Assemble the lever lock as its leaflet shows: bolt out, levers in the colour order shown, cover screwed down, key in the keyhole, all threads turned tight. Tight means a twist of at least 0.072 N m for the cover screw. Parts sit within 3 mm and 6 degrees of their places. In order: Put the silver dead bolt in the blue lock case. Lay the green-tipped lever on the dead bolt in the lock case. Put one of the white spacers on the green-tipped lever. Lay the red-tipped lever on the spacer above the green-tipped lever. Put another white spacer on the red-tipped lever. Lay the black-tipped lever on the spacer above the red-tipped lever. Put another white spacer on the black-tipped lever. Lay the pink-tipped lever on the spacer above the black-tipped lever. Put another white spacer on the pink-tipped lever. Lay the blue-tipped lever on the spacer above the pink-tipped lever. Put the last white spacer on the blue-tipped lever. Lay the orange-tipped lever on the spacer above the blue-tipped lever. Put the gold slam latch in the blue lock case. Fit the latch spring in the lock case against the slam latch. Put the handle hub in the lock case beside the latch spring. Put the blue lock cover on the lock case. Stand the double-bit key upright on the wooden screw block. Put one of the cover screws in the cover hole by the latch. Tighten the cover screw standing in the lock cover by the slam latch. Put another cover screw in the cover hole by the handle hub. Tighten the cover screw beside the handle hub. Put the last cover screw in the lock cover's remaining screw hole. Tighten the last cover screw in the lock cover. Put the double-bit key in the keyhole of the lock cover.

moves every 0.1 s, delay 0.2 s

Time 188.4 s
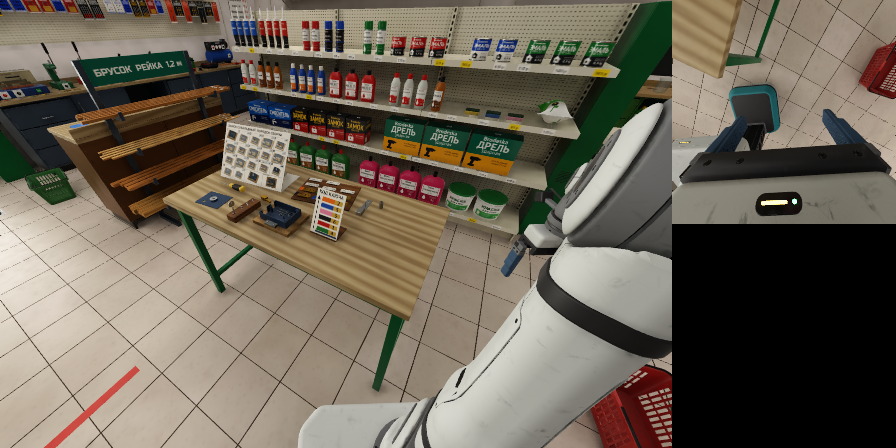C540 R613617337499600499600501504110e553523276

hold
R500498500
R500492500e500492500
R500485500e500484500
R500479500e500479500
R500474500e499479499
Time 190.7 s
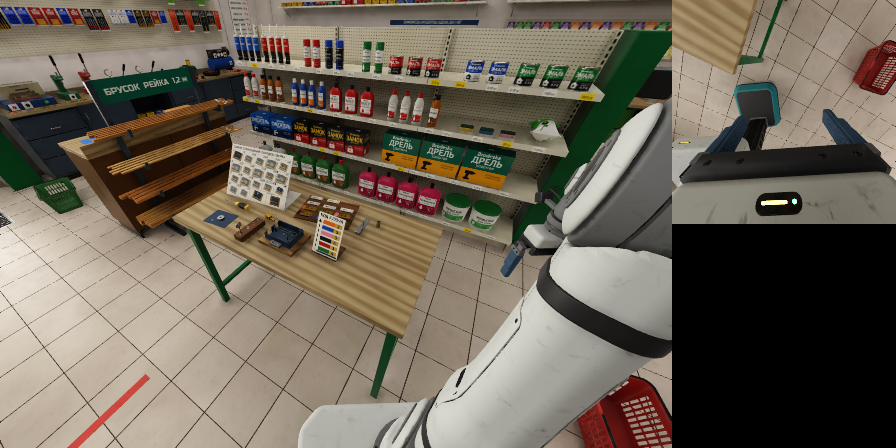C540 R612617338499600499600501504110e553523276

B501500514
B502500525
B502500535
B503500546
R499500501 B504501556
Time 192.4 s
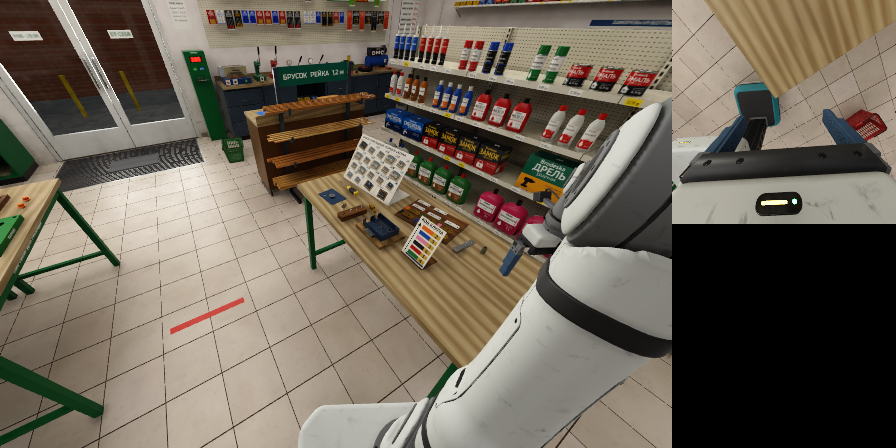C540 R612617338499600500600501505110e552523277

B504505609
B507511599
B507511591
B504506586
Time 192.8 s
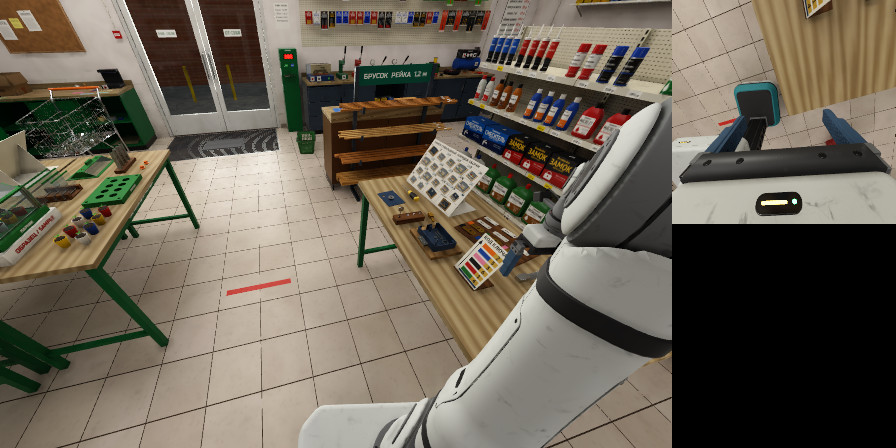C540 R611617338499600500600501505110e550523278

B505510586
B506515574
B503511569
R505500496 B501511572
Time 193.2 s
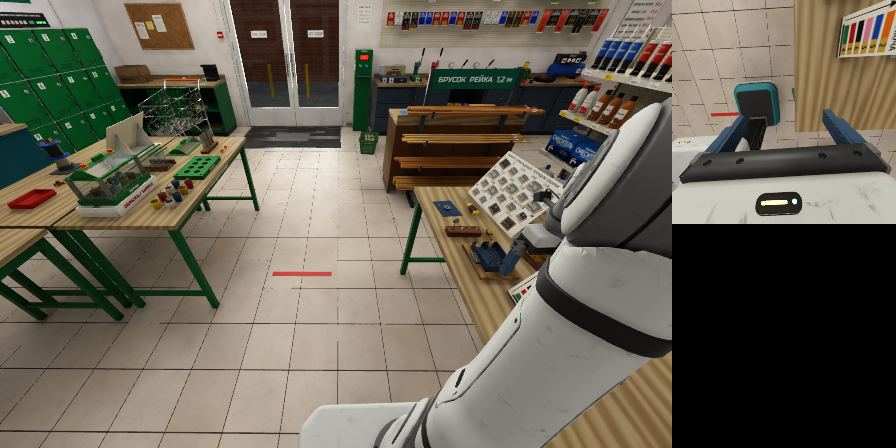C539 R611617339499600500600501505110e550523278

B503516561
B503517557
B502515556
B504517552
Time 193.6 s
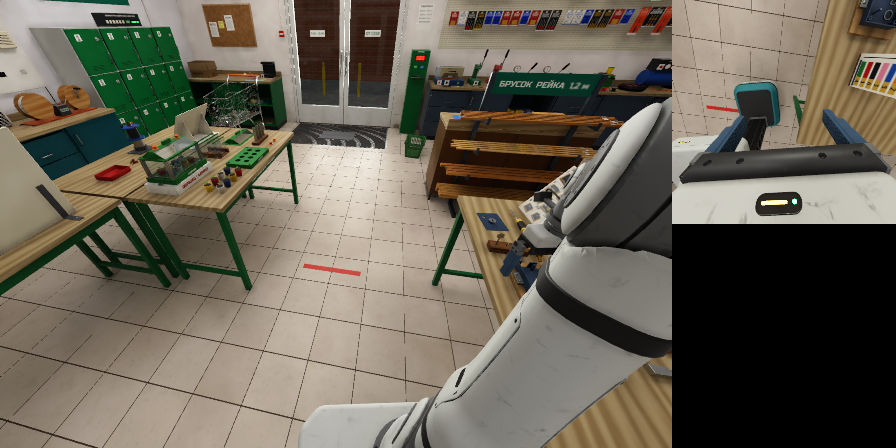C540 R612617338499600500600501505110e552523277

R500500499500501500500 B506519539
R495500504 B504518530
B504517523
B504519515
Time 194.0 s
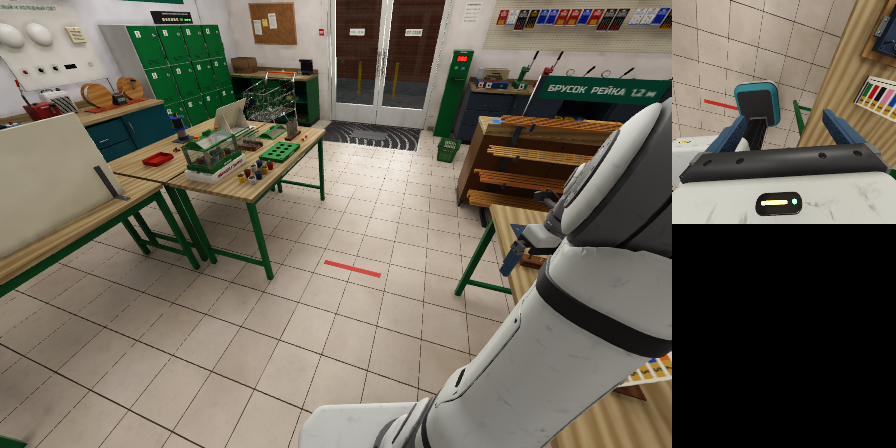C540 R612617338499600499600501504110e553523275

R499500502 B505519507
B508518500
B513518490
B517518475
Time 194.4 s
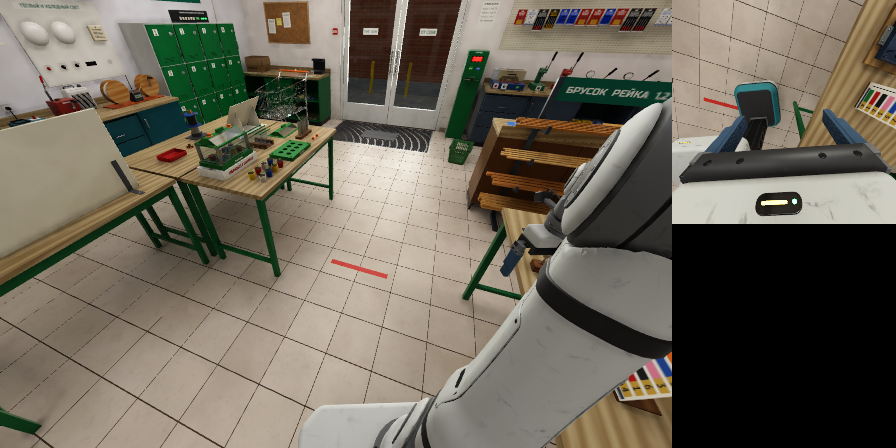C540 R612617338499600499600501504110e553523276

R499500501 B521517460
B525516446
R502500499 B529515433
B533514421
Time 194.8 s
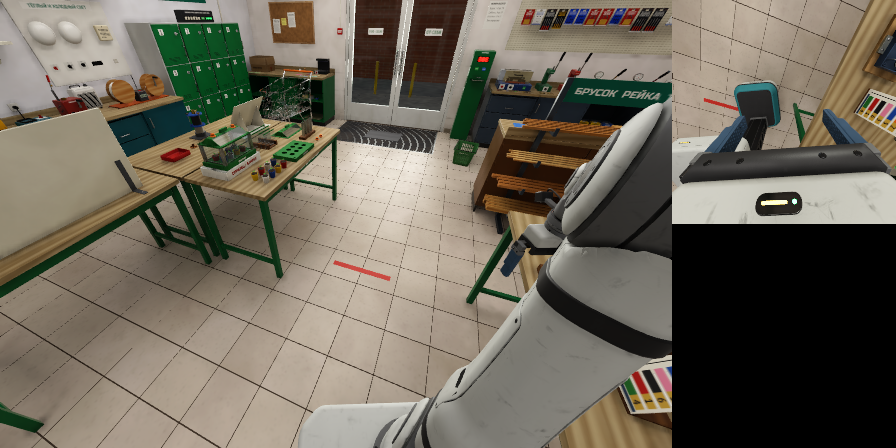C540 R613617337499600499600501504110e553523276

B537512412
B540511404
R500500499 B544509396
B548507390
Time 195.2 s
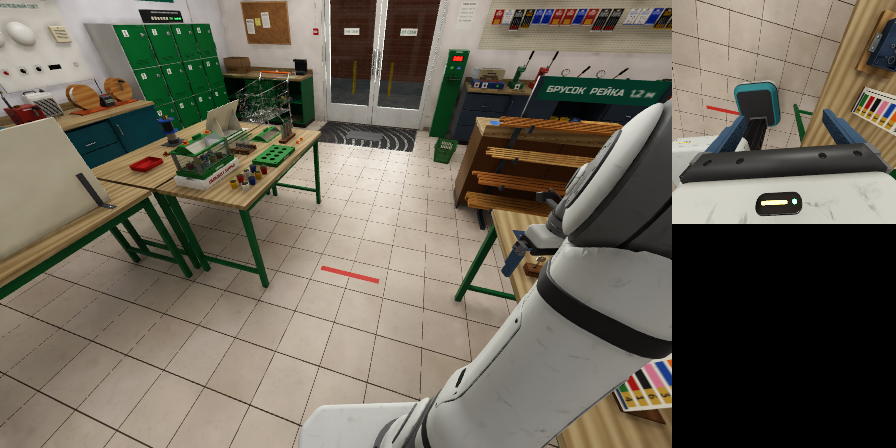C540 R613617337499600499600501504110e553523276

R502501501500501500500 B550506384
B551504378
B553501371
B557497370
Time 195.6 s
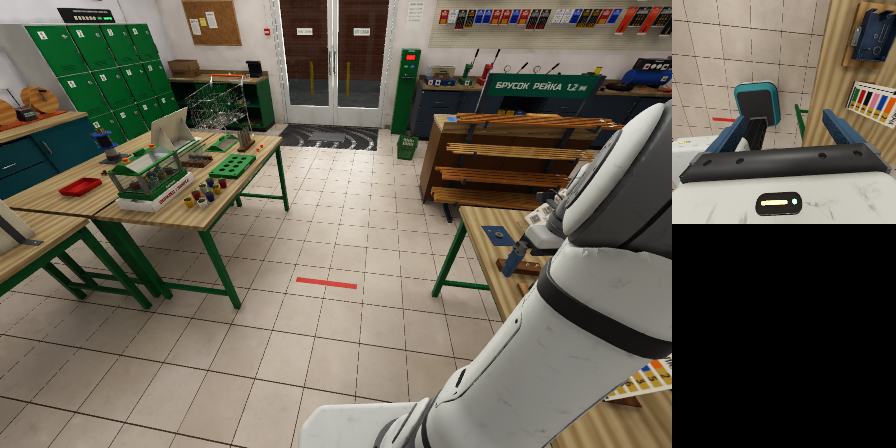C540 R613617337499600499600501503110e552523275

B555499374
B553498374
B557491382
B557488393
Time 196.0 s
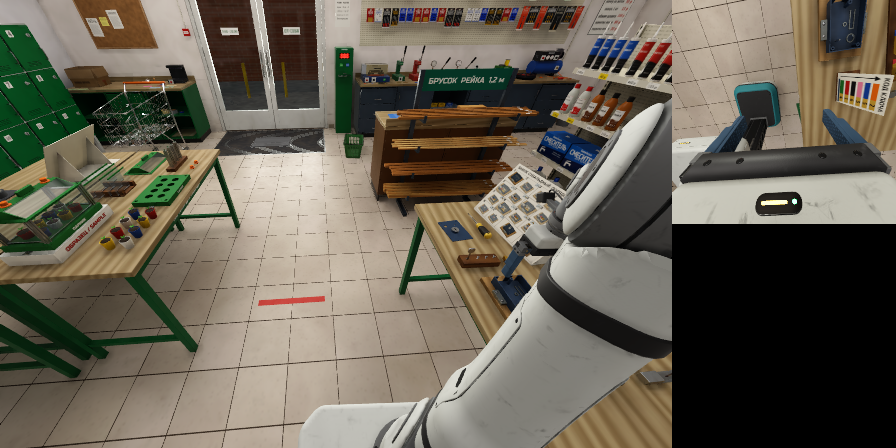C540 R613618337499600499600501503110e552523274

B553493402
B554491400
B557484422
B555487433
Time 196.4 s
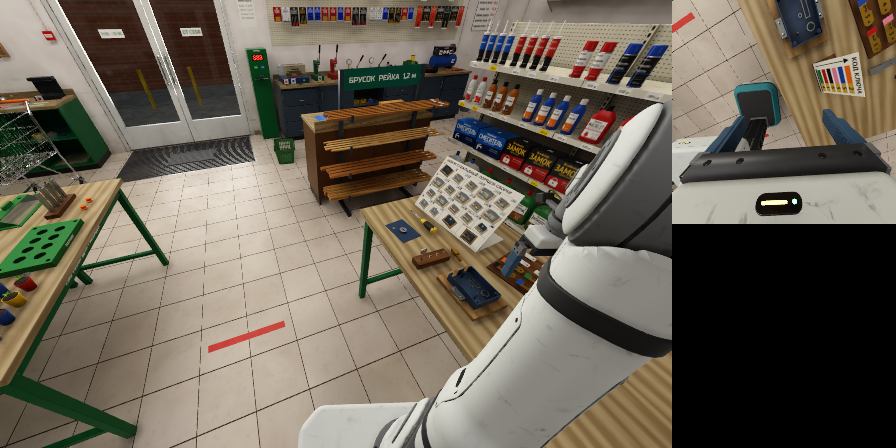C540 R613618337499600499600501503110e552523275

R501502502 B551492440
B552488440
R501501502500499500500 B549486443
B543489442
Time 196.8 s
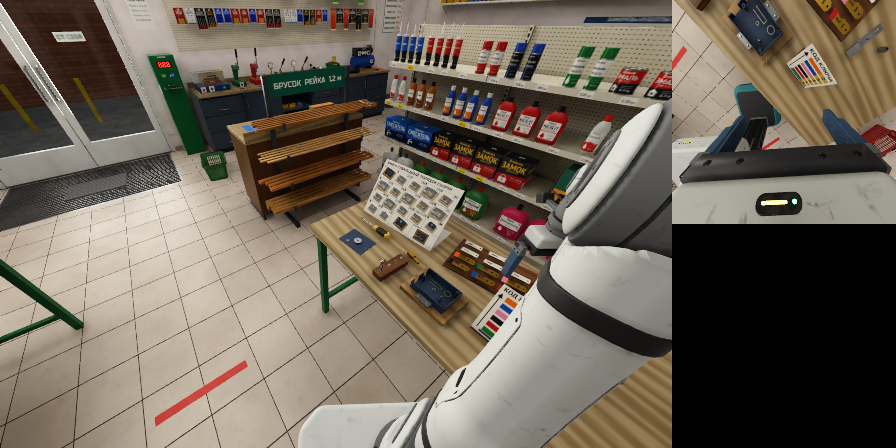C540 R613617337499600500600501503110e553523276

B540488443
B540484458
B537483460
B532486462
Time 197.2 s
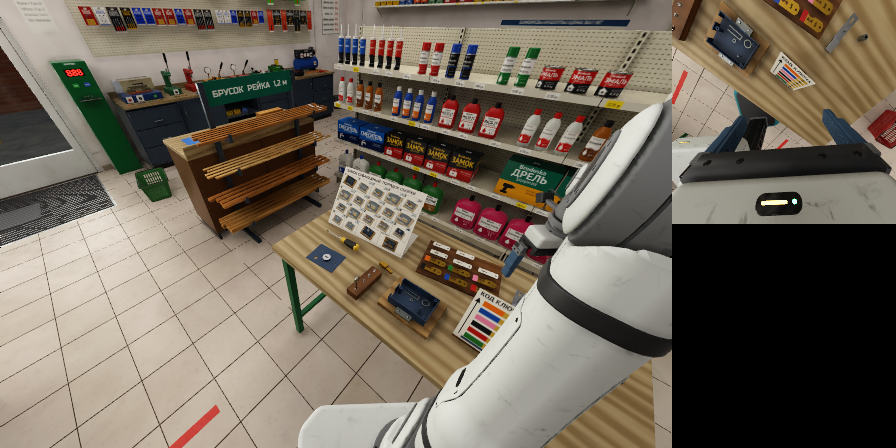C540 R613616338500600500600500504110e554523277

R495496495 B529485467
B526482477
B521483480
B516483484
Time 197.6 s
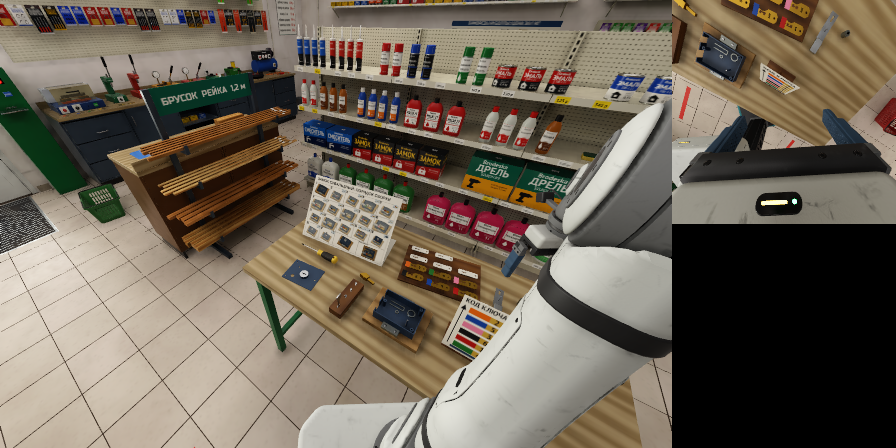C540 R613616338500600500600500504110e554523277

R496497497 B512482492
R500500500 B507481501
hold
hold
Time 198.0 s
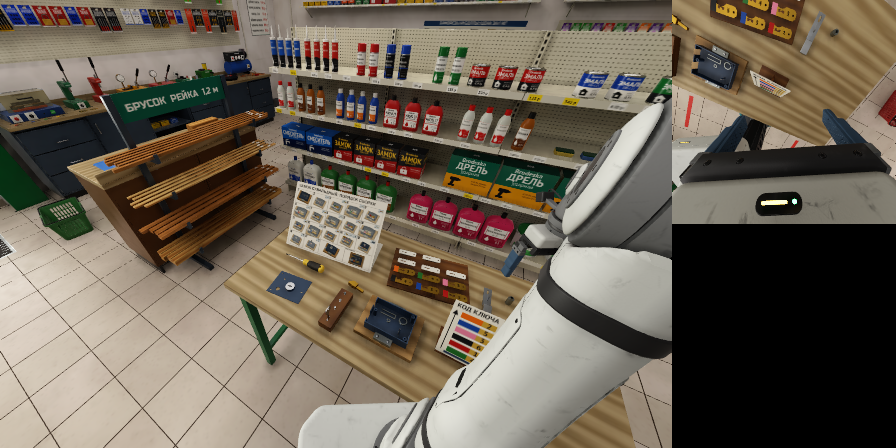C540 R613616338499600500600501504110e553523276

hold
hold
hold
hold
